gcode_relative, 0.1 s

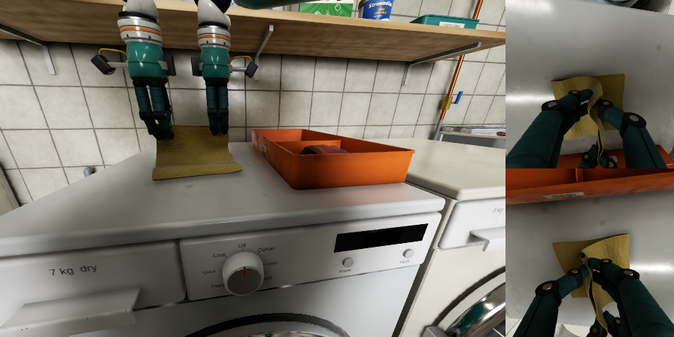R 593 -9 90, 12 0 -99, -99 1 -12, 0, tips 0 -8 147, 12 4 147, -12 7 148. L 572 104 84, 14 -2 -99, 99 -1 14, 0, tips 0 9 146, 12 -4 148, -12 -4 147. Base. Head -10 18. Camera 190 -16 119, 94 -16 -31, -17 -99 0

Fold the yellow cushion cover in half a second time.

T1 G91 G1 X8.2 Y0.0 Z-10.5 A0.0 B0.0 C0.0 S0.1
T2 G91 G1 X7.6 Y0.9 Z-10.4 A0.1 B0.2 C0.3 S0.0
